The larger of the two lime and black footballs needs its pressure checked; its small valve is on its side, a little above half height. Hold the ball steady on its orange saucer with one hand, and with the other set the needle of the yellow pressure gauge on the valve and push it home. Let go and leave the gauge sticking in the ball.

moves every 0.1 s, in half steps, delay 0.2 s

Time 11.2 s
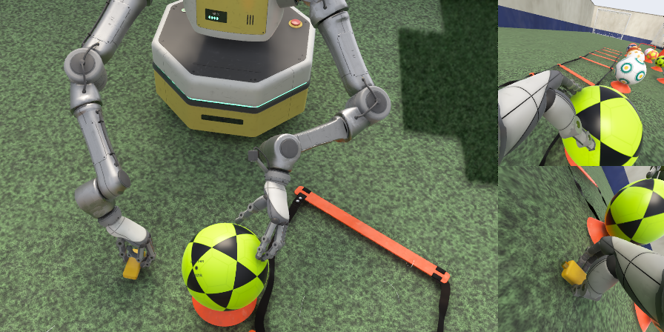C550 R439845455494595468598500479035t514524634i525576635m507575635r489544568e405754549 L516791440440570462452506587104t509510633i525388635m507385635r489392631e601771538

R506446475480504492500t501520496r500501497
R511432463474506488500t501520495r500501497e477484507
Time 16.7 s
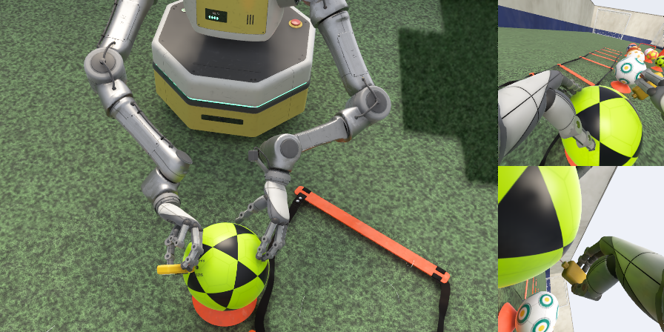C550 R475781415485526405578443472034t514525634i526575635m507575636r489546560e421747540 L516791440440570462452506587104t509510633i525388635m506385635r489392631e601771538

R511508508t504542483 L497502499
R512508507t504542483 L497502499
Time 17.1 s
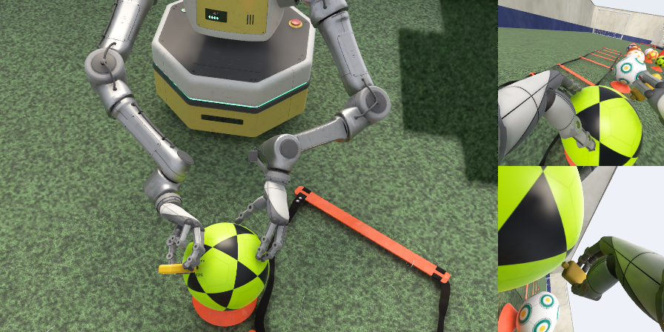C550 R476782415485526405578443472034t514525634i526575636m507575636r489546560e421748540 L516791439440570462452506587104t509511633i525387635m506385635r489392631e601771538

R516516510t504542483
R519516511t504542483i498479493
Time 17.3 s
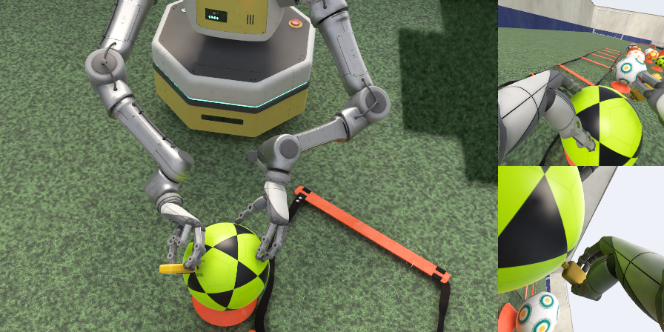C550 R476782416484525405578444472034t514525634i526575636m507575636r489546560e421748540 L516791439440570462452506587104t509511632i525387635m506385635r489392631e601772537

R520518513t505542483
R520520513t505542483
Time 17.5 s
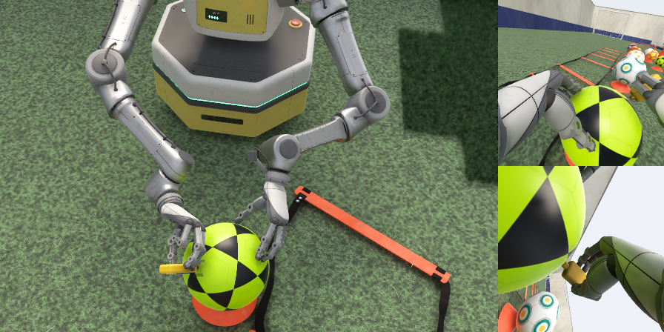C550 R476783416484525405578444472034t514525634i526575636m506575636r489546560e421748540 L516791439440570462452506587104t509511632i525387635m506385635r489392631e600772537

R517518512t505542483i497478493
Rt505542483
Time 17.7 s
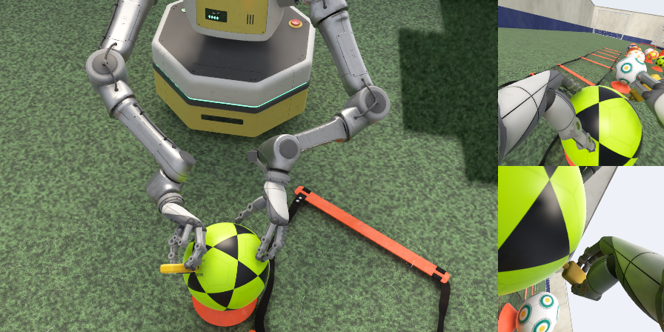C550 R477783416484525405578444472034t514525634i526575635m506575636r489546560e422749540 L516791439440570462452506587104t509512632i525387635m506385635r489392631e600772537

Rt505542483
Rt505542483
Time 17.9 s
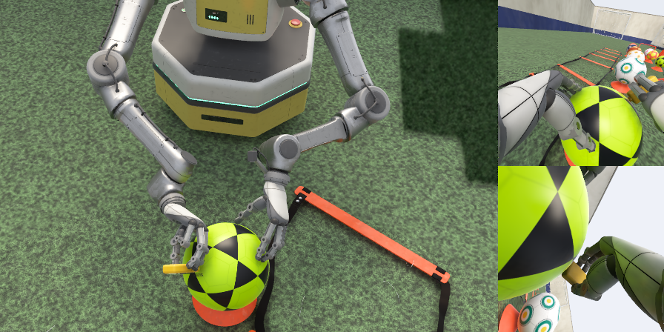C550 R478784417484525405578443472034t514525634i526575635m507575636r489546560e422749540 L516791439440570462452506587104t509512632i525387635m506385635r489392631e600772537

Rt505542483
Rt503533489i499484495m500483493
R510508506t501512498i500494499m500494498
R506504504t500499500i500501500m499500500 L498502501
R504502503m500501500
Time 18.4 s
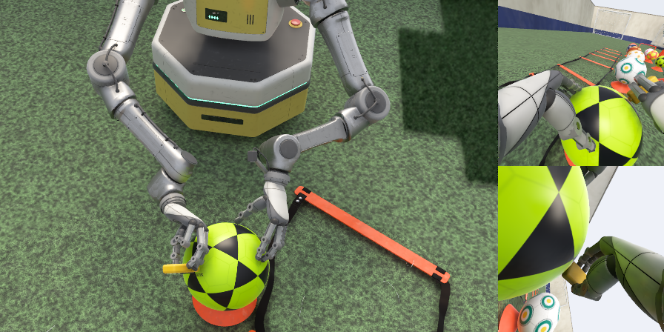C550 R478784417484525404578444472034t514525634i525575635m507575636r489546560e422749540 L516791439440570462452506587104t509512632i525387635m506385635r489392631e600772537

R501498502i500501500m500501500 Lt500499500
R497494499t500501500i500501500m500501500 L498500501
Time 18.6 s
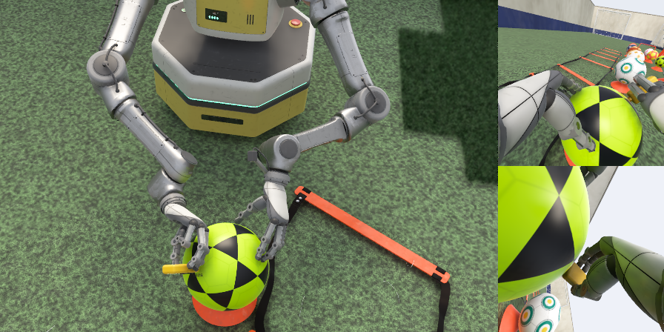C550 R479785417485526405578444472037t514522635i525576636m506575636r489546560e422749540 L516791439440570462452506587104t509512632i525387635m507384635r489392631e601772537

Rt500499500i500503500m500503500
Rt499495499i500506500m500506500r500499503 L501500502
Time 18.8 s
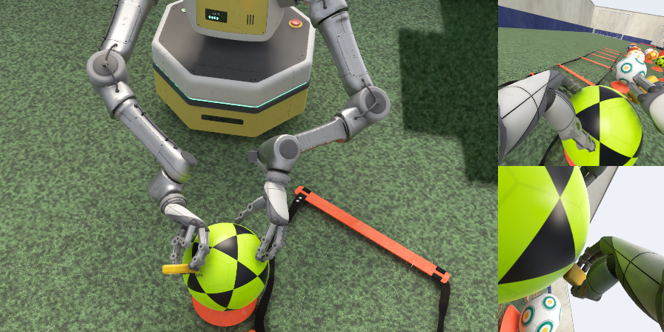C550 R479785417485526405578444472038t514522634i525576636m506576636r489546560e422749540 L516791439440570462452506587104t509512632i525387635m507384635r489392631e601772538

R499496503t499492499i500509500m501508500r500497506
R499494507t499492499i500510499m501509499r500498508 L501498502
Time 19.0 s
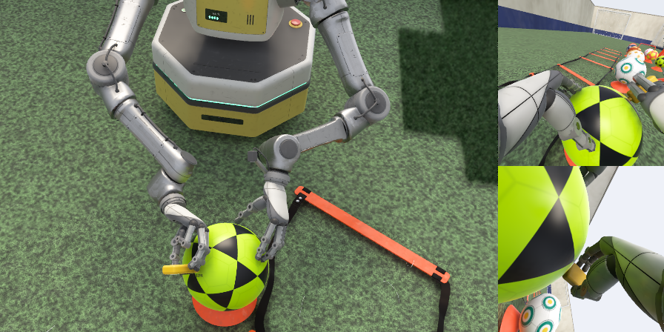C550 R479785417485526405578444472041t514521634i525578636m506578636r489546560e422749540 L516791439440570462452506587104t509511632i525387635m507384635r489392631e601772538

R499492512t499493500i500510500m500510499r500499506 L503494501
R500488522t499493500i500509500m500509499r500500505 L506492504
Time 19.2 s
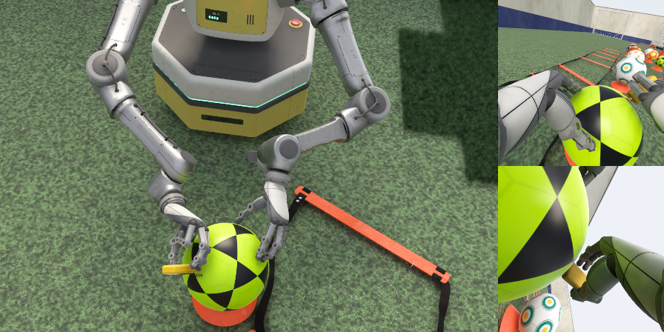C550 R478784417485526405578444472053t513516634i525584636m507584636r489544565e422749540 L516791439440570462452506587104t509511632i525387635m507384635r489392631e601772538

R499484530t499496500i500505500m500505500 L508488507
R494472538i500501500 L511484508
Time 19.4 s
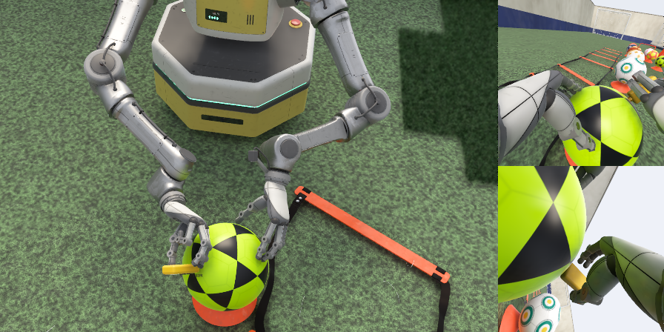C550 R478784418485526405578444472063t512511634i525591635m507590635r489544569e420748540 L516791440440570462452506587104t509511632i525387635m507385635r489392631e601772538

R487460542 L513480509
R482448545 L516476510
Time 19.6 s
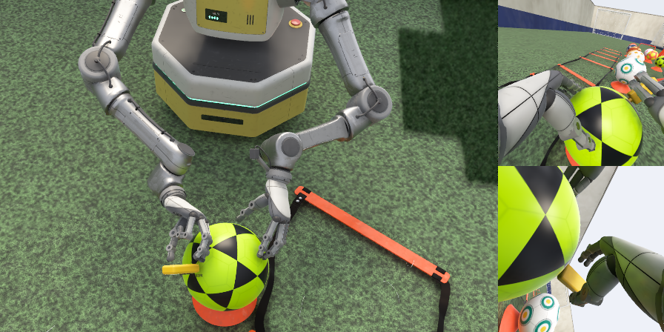C550 R478782422485526405578444472069t512509634i525594635m507594635r489544571e417747541 L517789440440570462452506587104t509511632i525387635m507385635r489392631e602771538

R477444545 L517472512
R475446541 L520468513e525480501
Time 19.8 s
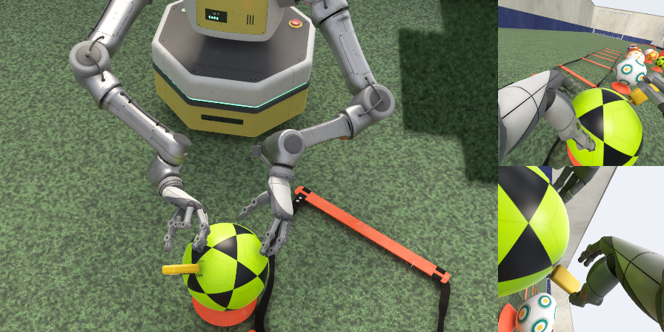C550 R477777427485526405578444472069t512508634i525594635m507594635r489544571e411743542 L519787441440570462452506587104t509511632i525387635m507385635r489392631e604771538

R478454533 L522464514
R485466523 L522460514
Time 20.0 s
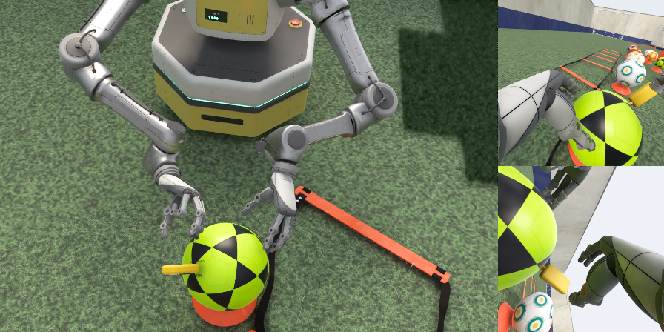C550 R474772431485526405578444472069t512508634i525594635m507594635r489544571e405738544 L521784443440570462452506587104t509511632i525387635m507385635r489392631e606769539

R492478515 L523456515
R496488506 L526450516
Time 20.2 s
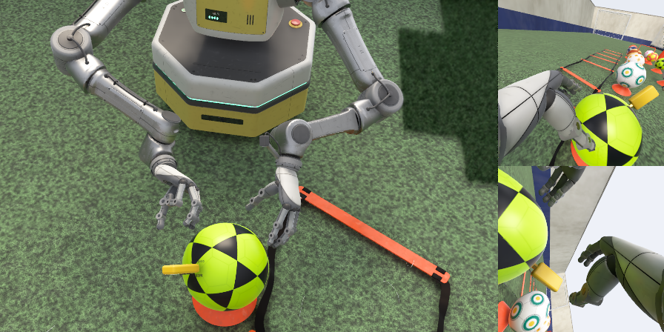C550 R472767434485526405578444472069t512508634i525594635m507594635r489544571e400734546 L523781444440570462452506587104t509511632i525387635m507385635r489392631e609767539

L528446517
L528448517e530466503
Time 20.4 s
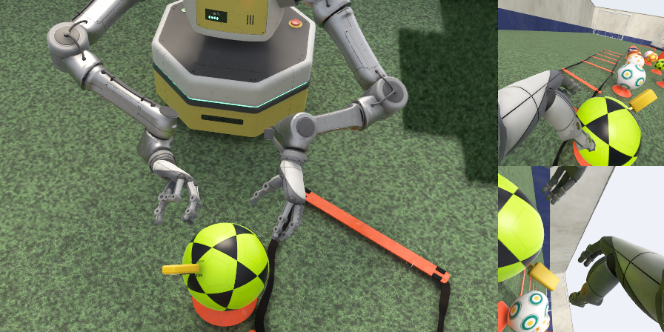C550 R471766436485526405578444473069t512508634i525594635m507594635r489544571e398732546 L526776446440570462452506587104t509511632i525387635m507385635r489392631e612765539

L526454516
L518464514
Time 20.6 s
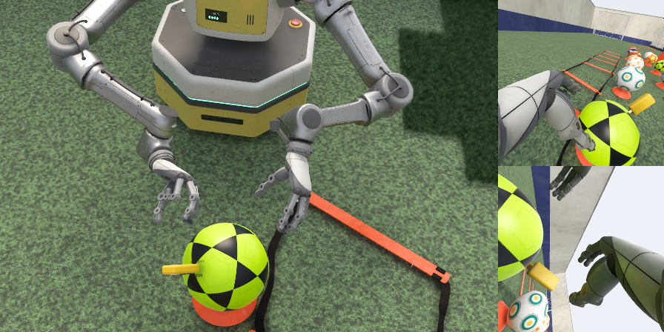C550 R471766436485526405578444473069t512508634i525594635m507594635r489544571e398732546 L529771447440570462452506587104t509511632i525387635m507385635r489392631e615762540

L511478508
L506488504
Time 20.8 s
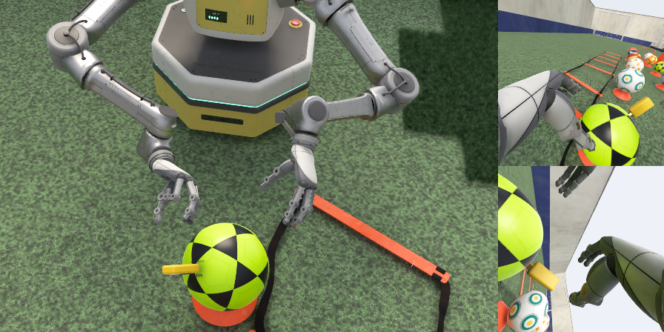C550 R471766436485526405578444473069t512508634i525594635m507594635r489544571e398732546 L531766449440570462452506587104t509511632i525387635m507385635r489392631e618758541

hold
hold
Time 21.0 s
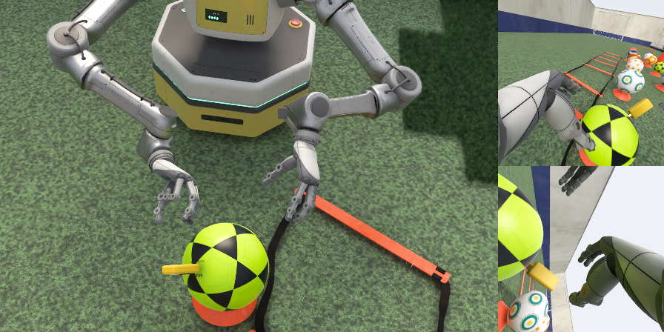C550 R471766436485526405578444473069t512508634i525594635m507594635r489544571e398732546 L532764450440570462452506587104t509511632i525387635m507385635r489392631e619757541

hold
L498498501
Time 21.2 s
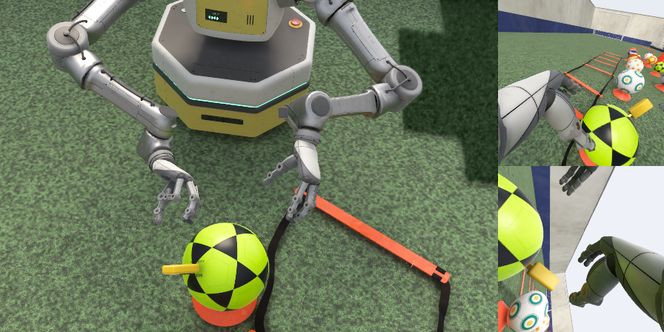C550 R471766436485526405578444472069t512508634i525594635m507594635r489544571e398732546 L532764450440570462452506587104t509511632i525387635m507385635r489392631e620757541

hold
hold
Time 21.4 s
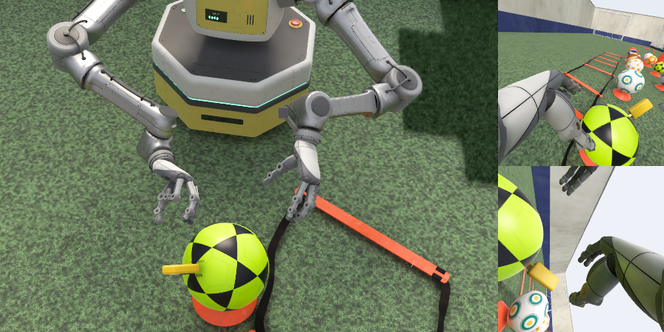C550 R471766436485526405578444472069t512508634i525594635m507594635r489544571e398732546 L532764450440570462452506587104t509511632i525387635m507385635r489392631e620757541

hold
hold
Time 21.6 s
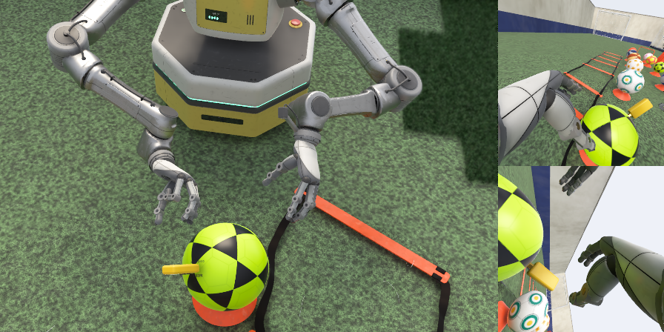C550 R471766436485526405578444472069t512508634i525594635m507594635r489544571e398732546 L532764450440570462452506587104t509511632i525387635m507385635r489392631e620757541

hold
hold
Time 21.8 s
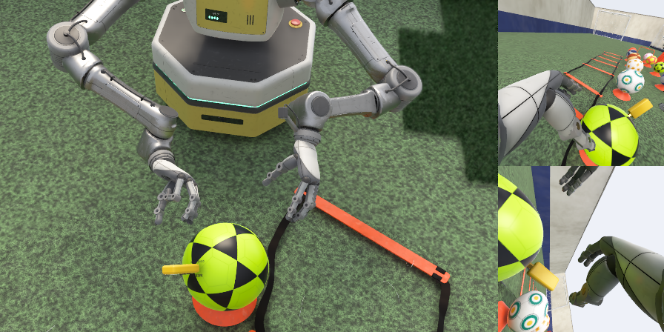C550 R471766436485526405578444472069t512508634i525594635m507594635r489544571e398732546 L532764450440570462452506587104t509511632i525387635m507385635r489392631e620757541

done
